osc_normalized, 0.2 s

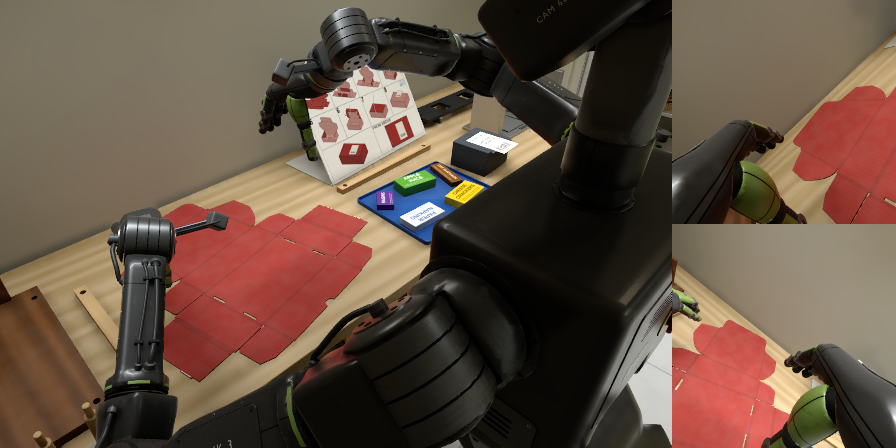R 515 -18 1116, 12 1 -99, 99 5 12, 96, tips 15 -12 123, 21 106 124, 4 106 125, -13 107 122, -28 104 102. L 612 213 947, 36 -9 -93, -90 24 -37, 96, tips 15 12 123, 21 -106 124, 4 -106 125, -13 -107 122, -28 -104 102. Base. Camera -106 433 1482, 61 -54 -58, -68 -73 -3

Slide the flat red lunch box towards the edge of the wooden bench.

[0.200, -0.129, -0.151, 0.009, -0.080, 0.038, -1.00, 0.000, 0.000, 0.000, 0.000, 0.000, 0.000, 0.000, 0.000, 0.000, 0.000, 0.000, 0.000, 0.000, 0.000, 0.000, 0.051, 0.030, -0.044, 0.000, 0.000, 0.000, -1.00, 0.000, 0.000, 0.000, 0.000, 0.000, 0.000, 0.000, 0.000, 0.000, 0.000, 0.000, 0.000, 0.000, 0.000, 0.000, 0.000, 0.000, 0.000]
